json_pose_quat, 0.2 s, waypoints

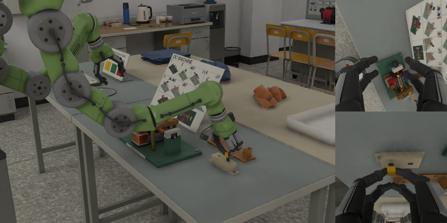R 611 -409 871, 39 -8 -92, 20 98 0, 12, tips 19 -13 146, 18 15 146, -18 6 143, -18 -5 143. L 528 156 1057, 41 -3 -91, 80 -47 38, 60, tips 19 38 147, 18 -38 146, -18 -38 146, -18 38 146. Base. Camera -434 -1195 1488, 64 68 -34, 72 -69 -2
{"right": {"position": [0.611, -0.409, 0.871], "rotation": [0.204, 0.100, 0.974, -0.023], "gripper": 0.012, "thumb": [0.019, -0.013, 0.146], "index": [0.018, 0.015, 0.146], "middle": [-0.018, 0.006, 0.143], "ring": [-0.018, -0.005, 0.143]}, "left": {"position": [0.528, 0.156, 1.057], "rotation": [0.122, 0.840, 0.501, 0.171], "gripper": 0.060, "thumb": [0.019, 0.038, 0.147], "index": [0.018, -0.038, 0.146], "middle": [-0.018, -0.038, 0.146], "ring": [-0.018, 0.038, 0.146]}, "base": [0.000, 0.000, 0.000]}

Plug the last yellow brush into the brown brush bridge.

{"right": {"position": [0.612, -0.408, 0.890], "gripper": 0.000, "thumb": [0.019, 0.004, 0.138], "index": [0.018, -0.010, 0.134], "middle": [-0.018, -0.010, 0.135], "ring": [-0.018, 0.011, 0.134]}, "left": {"rotation": [0.122, 0.840, 0.501, 0.170], "index": [0.018, -0.037, 0.146], "ring": [-0.018, 0.037, 0.146]}}
